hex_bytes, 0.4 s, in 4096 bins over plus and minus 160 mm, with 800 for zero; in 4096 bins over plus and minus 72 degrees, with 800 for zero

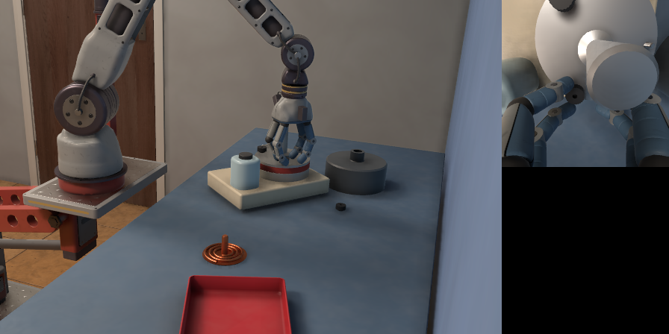R 111 443 1307, -1 100 0, 89 1 45, 23, tips 18 -21 146, 18 19 146, -18 21 146, -18 -21 147. Camera 551, 1 34 94, 100 -4 0

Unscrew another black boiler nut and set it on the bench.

69376B7FA800800800CFF80381B80480080F804800800800800800800
